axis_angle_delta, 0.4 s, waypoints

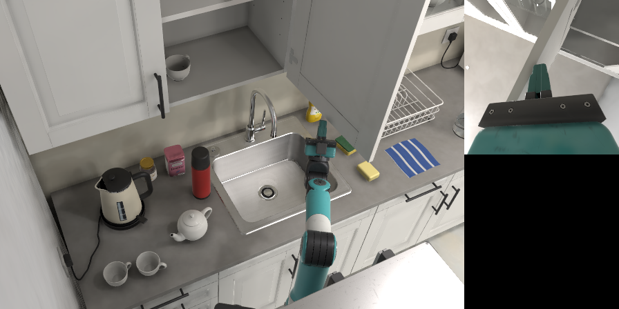R 622 -353 586, 56 -36 74, 53 85 0, 0. Camera -291 448 1784, 58 -30 -76, -43 -90 3

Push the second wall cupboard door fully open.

position: -0.1 -1.1 0.0
